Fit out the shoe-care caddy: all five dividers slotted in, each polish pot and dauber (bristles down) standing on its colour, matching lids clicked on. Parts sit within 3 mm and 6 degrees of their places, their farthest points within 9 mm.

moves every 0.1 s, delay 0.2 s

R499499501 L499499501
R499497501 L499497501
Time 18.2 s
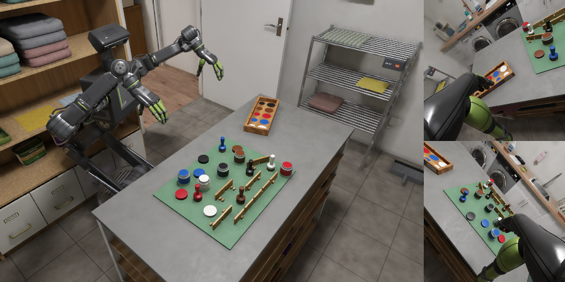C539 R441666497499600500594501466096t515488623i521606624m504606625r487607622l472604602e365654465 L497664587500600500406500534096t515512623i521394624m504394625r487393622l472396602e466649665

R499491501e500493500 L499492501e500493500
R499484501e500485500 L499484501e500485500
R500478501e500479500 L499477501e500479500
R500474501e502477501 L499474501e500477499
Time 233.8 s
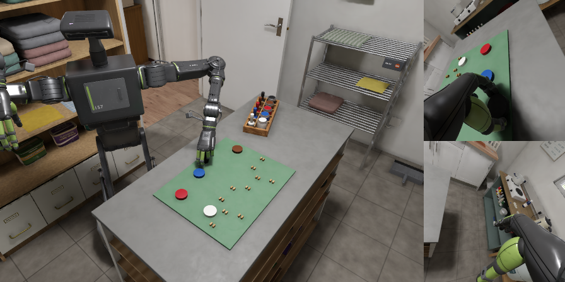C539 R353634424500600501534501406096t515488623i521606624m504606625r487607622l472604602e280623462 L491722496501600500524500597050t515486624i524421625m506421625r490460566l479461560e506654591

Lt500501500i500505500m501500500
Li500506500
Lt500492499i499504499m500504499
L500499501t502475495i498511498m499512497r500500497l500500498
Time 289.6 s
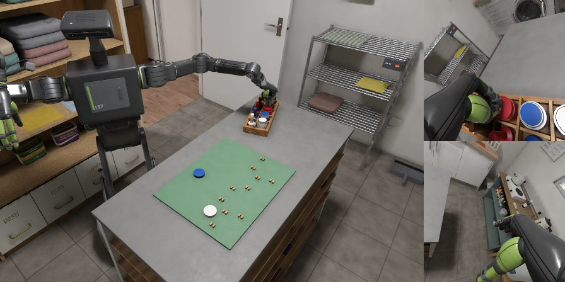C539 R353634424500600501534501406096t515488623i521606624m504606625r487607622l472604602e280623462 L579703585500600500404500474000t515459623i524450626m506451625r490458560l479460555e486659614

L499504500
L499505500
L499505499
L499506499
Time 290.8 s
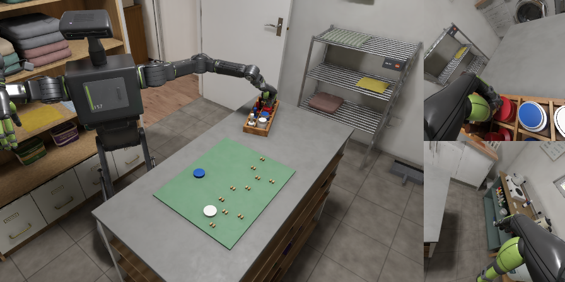C539 R352634424500600501534501406096t515488623i521606624m504606625r487607622l472604602e280623462 L579706585503600499404502474000t515453622i524452625m506453624r490458558l478459553e486660614

L498514501
L498511501i495517491
L498508501t504474485i496514493m498512492r500499498l500500499
L498506500t502482490i497510496m499508495l500499498
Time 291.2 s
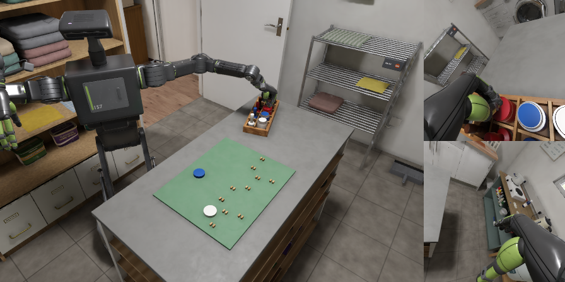C539 R352634424500600501534501406096t515488623i521606624m504606625r487607622l472604602e280622462 L579706585502600499404502474000t515453622i523452625m506453624r490457556l478458551e486659613

L498504500t501490495i499506498m498504498r500499498
L498501501t499499498i501502499m498500500r500499498l500499498
L499499500t498505500i501499501m499497502r500499499l501500500
L500497499m500497502r500501502l501501502
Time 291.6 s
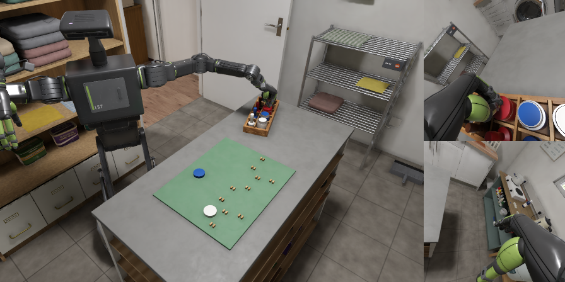C539 R352634424500600501534501406096t515488623i521606624m504606625r487607622l472604602e280623462 L578706585501600500404501474000t515453622i525451625m505453624r490456554l477457549e486659614

L499495498r500502504l501502504
L499495498r500502505l501502504
Lr500501504l501502503
L499498500i499501500l501501502
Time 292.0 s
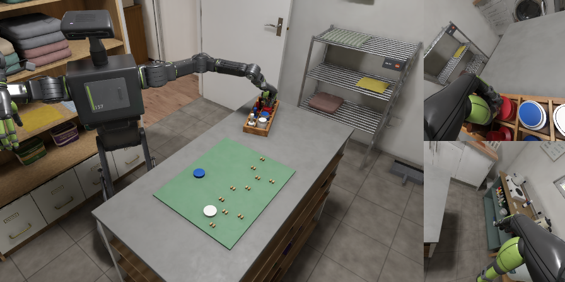C539 R353634424500600501534501406096t515488623i521606624m504606625r487607622l472604602e280623462 L578705585500600500403500474000t515457622i525449626m504450625r490458557l478458552e486658614

Lt500490496i498506497m500505497r500500502
Lt502477489i496513494m500512493r500500501
Lt503470483i495516492m499515490r500499498l500499499
L498495496500501500500t503476486i496507496m498511492r500500498l500500498
